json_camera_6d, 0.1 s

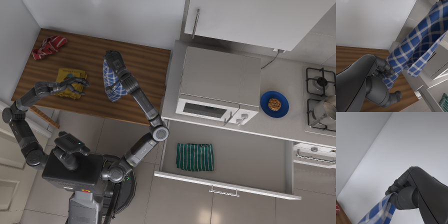R -320 -282 1253, -52 -39 76, -26 -77 -58, 0, tips 13 42 124, 21 50 125, 3 47 126, -13 47 122, -28 49 109. L -484 -133 1414, 81 44 39, -32 89 -33, 40, tips 15 -21 124, 21 -75 126, 4 -77 125, -12 -77 121, -28 -79 109. Base. Camera 2441, 5 -34 -94
{"right": {"position": [-0.320, -0.282, 1.253], "rotation": [-0.816, 0.496, -0.297, -0.261, -0.774, -0.576], "gripper": 0.000, "thumb": [0.013, 0.042, 0.124], "index": [0.021, 0.050, 0.125], "middle": [0.003, 0.047, 0.126], "ring": [-0.013, 0.047, 0.122], "little": [-0.028, 0.049, 0.109]}, "left": {"position": [-0.484, -0.133, 1.414], "rotation": [0.492, -0.144, -0.859, -0.319, 0.888, -0.332], "gripper": 0.040, "thumb": [0.015, -0.021, 0.124], "index": [0.021, -0.075, 0.126], "middle": [0.004, -0.077, 0.125], "ring": [-0.012, -0.077, 0.121], "little": [-0.028, -0.079, 0.109]}, "base": [0.000, 0.000, 0.000]}

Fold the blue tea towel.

{"right": {"position": [-0.319, -0.282, 1.253], "rotation": [-0.815, 0.497, -0.298, -0.261, -0.774, -0.577], "gripper": 0.000, "thumb": [0.020, 0.079, 0.103], "index": [0.019, 0.028, 0.114], "middle": [0.005, 0.036, 0.119], "ring": [-0.013, 0.047, 0.122], "little": [-0.028, 0.049, 0.109]}, "left": {"position": [-0.470, -0.150, 1.419], "rotation": [0.480, -0.140, -0.866, -0.345, 0.878, -0.333], "gripper": 0.044, "thumb": [0.015, -0.017, 0.124], "index": [0.021, -0.076, 0.126], "middle": [0.004, -0.076, 0.125], "ring": [-0.013, -0.078, 0.121], "little": [-0.028, -0.079, 0.109]}, "base": [0.000, 0.000, 0.000]}
